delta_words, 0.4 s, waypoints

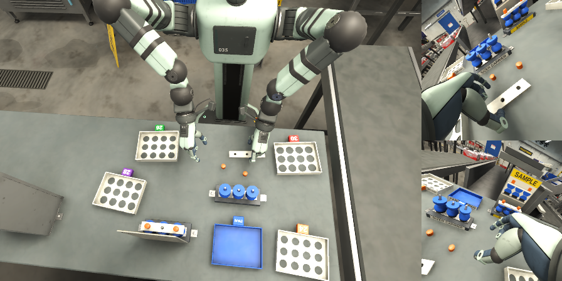R -66 761 328, 40 90 -15, -34 -1 -94, 36, tips 13 6 104, 13 72 105, 6 37 62, -9 33 55. L 107 858 364, -27 96 1, 2 -1 100, 34, tips 13 -7 93, 13 -71 94, 5 -37 63, -9 -34 56. Base. Camera 1771, -4 90 43, 100 4 0

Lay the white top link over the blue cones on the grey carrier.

R right 0 open 1t499500500i500500500m500500500r500500500 L left 3 down 12 tipaway 0 close 8t500494497i500504497m500500500r500500500 B500500500
